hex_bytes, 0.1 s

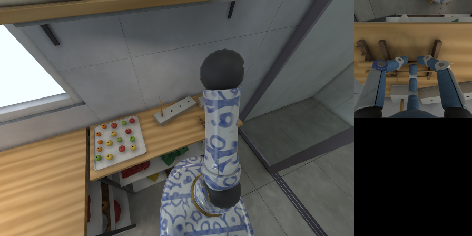R 220 670 454, -8 99 13, -98 -10 15, 14, tips 0 -21 146, 16 9 147, -5 3 145. Base. Camera 698, 0 81 58, 100 0 0

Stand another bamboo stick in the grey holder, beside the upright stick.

80780A7ED800800800FF5800800800800800800800800800800800800
